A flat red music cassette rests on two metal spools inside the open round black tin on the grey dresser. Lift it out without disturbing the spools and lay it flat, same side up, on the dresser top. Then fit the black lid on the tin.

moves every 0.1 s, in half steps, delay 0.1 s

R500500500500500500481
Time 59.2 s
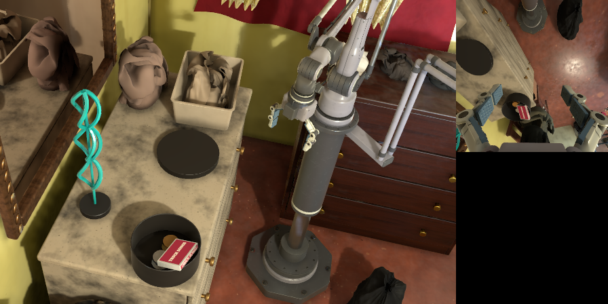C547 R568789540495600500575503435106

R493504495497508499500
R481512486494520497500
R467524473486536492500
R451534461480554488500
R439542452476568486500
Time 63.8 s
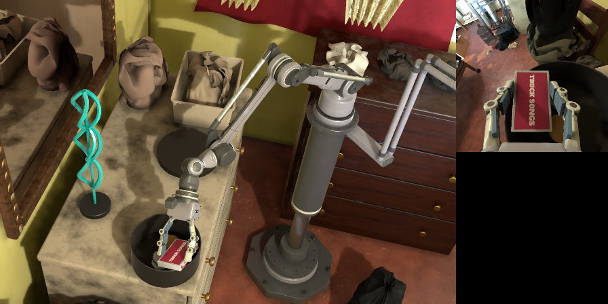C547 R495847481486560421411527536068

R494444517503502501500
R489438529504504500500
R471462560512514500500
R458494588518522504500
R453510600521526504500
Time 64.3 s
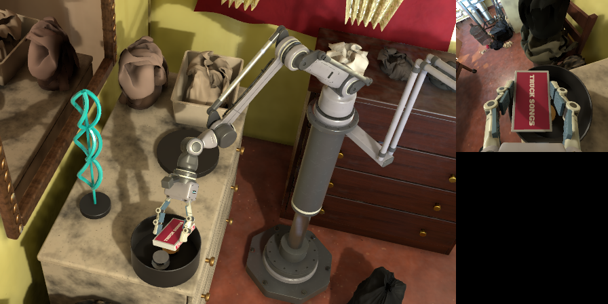C547 R490835491480565427414524544068

R452512603521528504500
R450512603522530506500
R452514603522530506500
R453514604522530506500
R456516598519528505500
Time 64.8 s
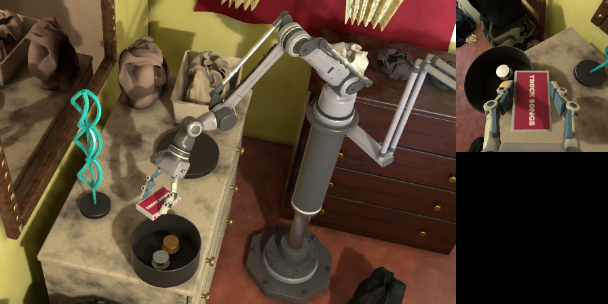C547 R477838519460576449428509569068

R465540572514522504500
R477566545508512502500
R489578522505506502500
R496576509
R497562504
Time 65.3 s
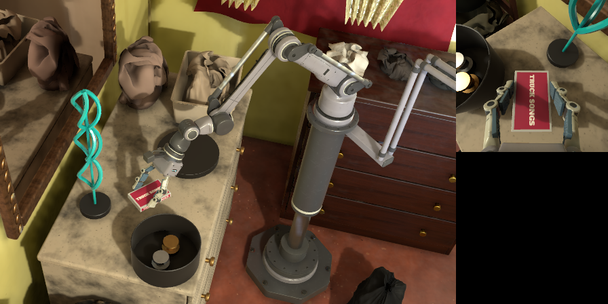C547 R470851534451579462438500579068

R499546503
R501524502
hold
R500500500
hold
hold
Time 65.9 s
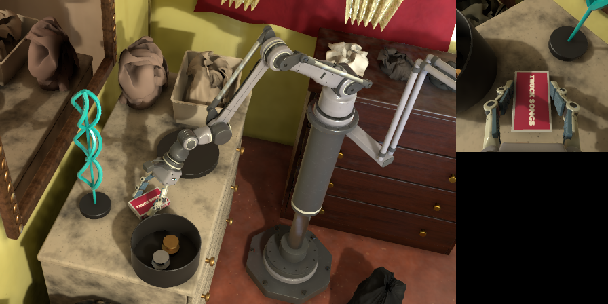C547 R470861534452579462439500579068

R500506500
R500510500
R500512500
R500512500
hold
hold
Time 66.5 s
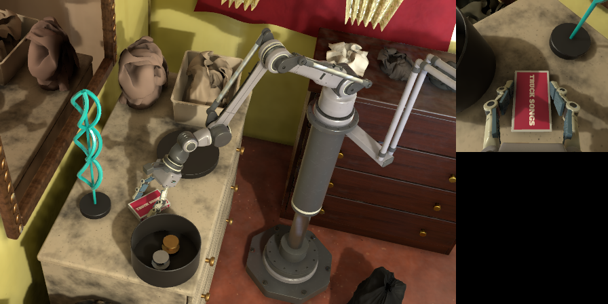C547 R470864534452579462439500579068

R500502500500500500519
hold
hold
hold
hold
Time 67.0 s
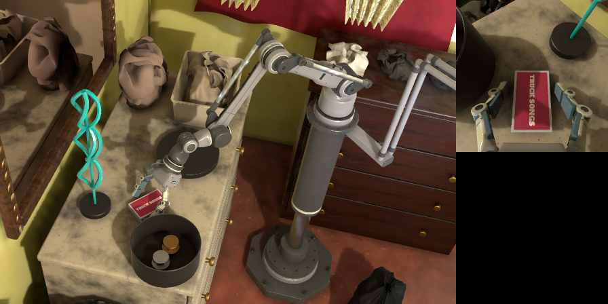C547 R470864534451579463439499579087

hold
R500484500
R502468503
R510460517509500495500
R520460535521502493500
R529476552533506489500
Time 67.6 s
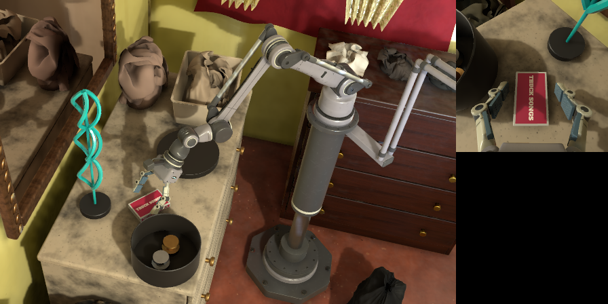C547 R471858536453581465439498579087

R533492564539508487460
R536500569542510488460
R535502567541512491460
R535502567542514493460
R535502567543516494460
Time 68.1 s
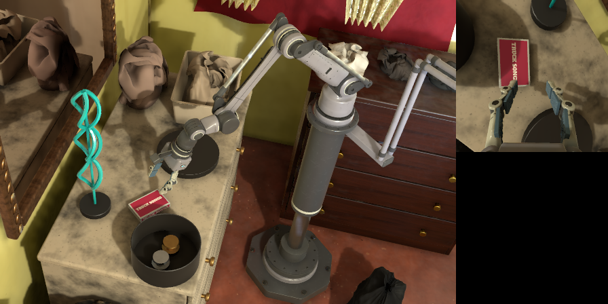C547 R480855553460592498444477579047

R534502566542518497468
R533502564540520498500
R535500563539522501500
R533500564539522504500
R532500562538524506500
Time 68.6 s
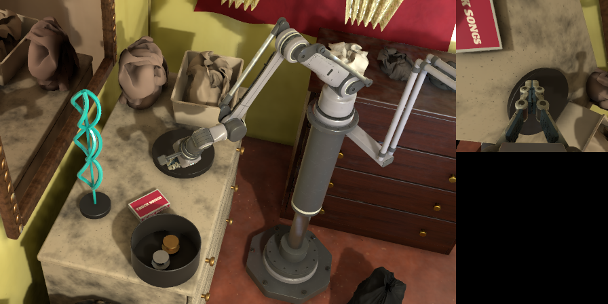C547 R490855571465585539456449574000

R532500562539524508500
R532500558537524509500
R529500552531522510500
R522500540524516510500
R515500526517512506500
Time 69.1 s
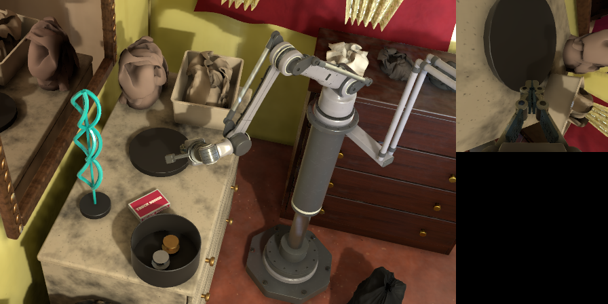C547 R498855587471564571476423560000

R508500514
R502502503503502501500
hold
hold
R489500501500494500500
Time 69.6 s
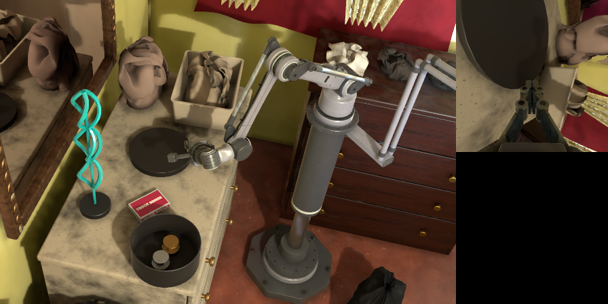C547 R500855591473557578482418554000

R473502501500486500500
R456504504500478500500
R442504503500470500500
R435504502500466500500
R435506502500466500500
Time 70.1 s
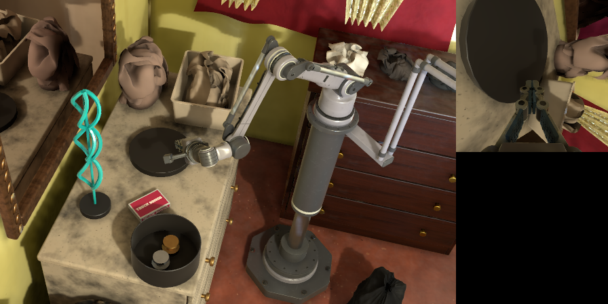C547 R491856591462557572473418551000

R445512501500470500500
R460520502500478500500
R478524501500488500500
R493522499
R502514499
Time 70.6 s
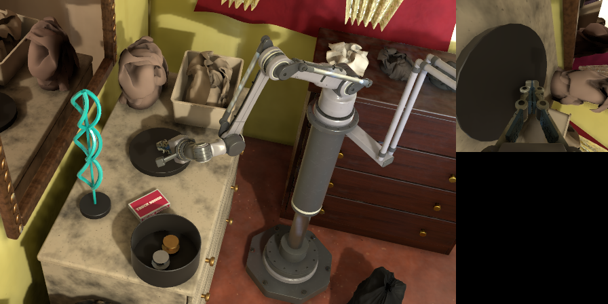C547 R479859592447557562462418543000

R502510499
hold
hold
R516508491
R531508482497502499500
R549506473497506499500
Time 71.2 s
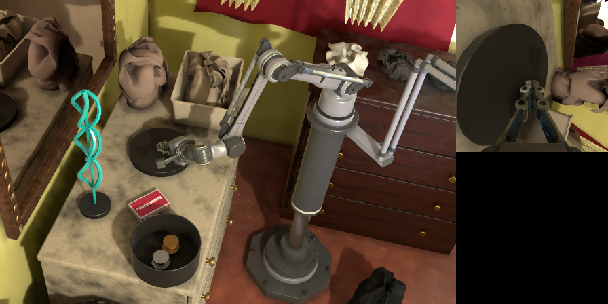C547 R480861591446556562463417542000

R561506466
R565506461498506497500
R564506459498508497500
R563506458
R561506454497506499500
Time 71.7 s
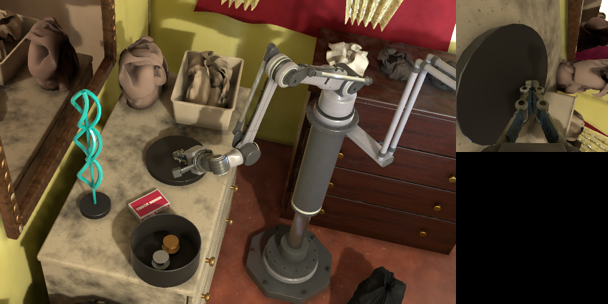C547 R494860582449556565465417544000

R559506451497506499500
R556506448498506497500
R552506446498506497500
R550506442497506499500
R546506440497506499500
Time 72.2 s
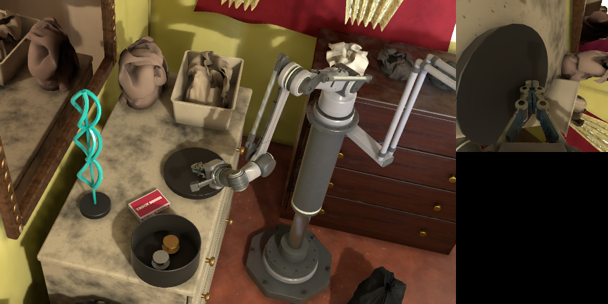C547 R510860569452556567467417546000

R541506438499506498500
R531506448499506498500
R521506461
R512506477
R506506490
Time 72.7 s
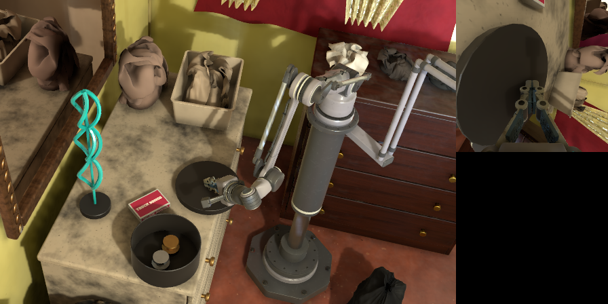C547 R519860556454556569469417547000

hold
hold
R502494499
R503482496
R511466491500498500500
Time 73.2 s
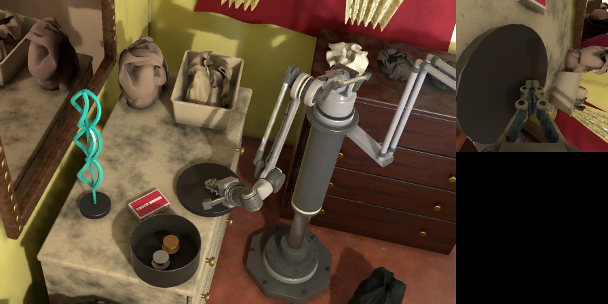C547 R519859554455557569469418547000

R523460480500494500540
R543468462501486502540
R559482446505482504540
R568498437506478506534
R566514438505478504500
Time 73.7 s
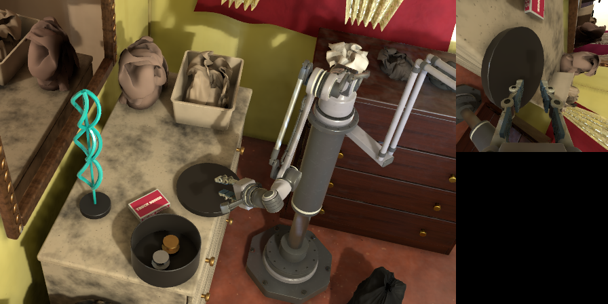C547 R530852544446555564465416542043

R551534451504484503500
R533550468503490501500
R515546485
R505530497
R500516500
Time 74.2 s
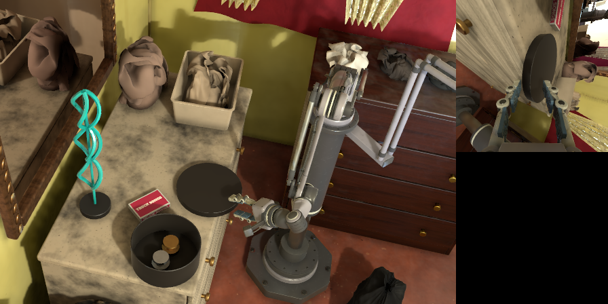C547 R540862535438552559463414536043

hold
R500500500
hold
hold
R497502502504500503500
R494504506506500506500
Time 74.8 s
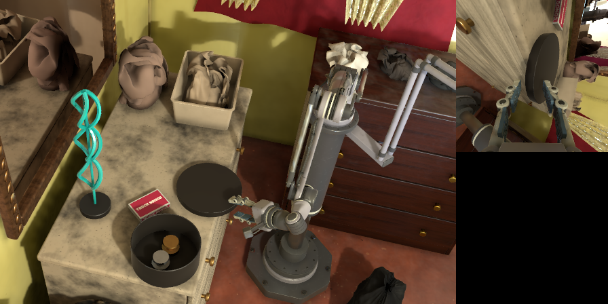C547 R540863535438552559463414536043

R490508510511500512500
R484510513515500515500
R484510513516500516500
R484510513516500516500
R487510510512500514500
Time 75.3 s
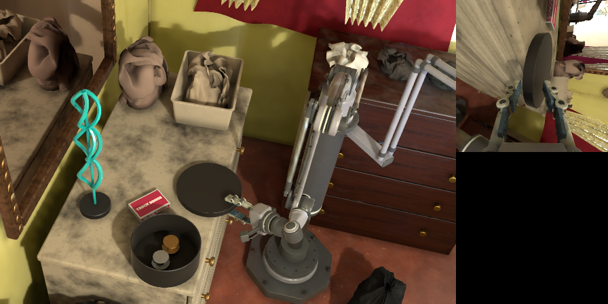C547 R537865538433536565474407525043

R491504508508500509500
R496492505
R498478501501500502500
R498462501503500501500
R497452504504500503500
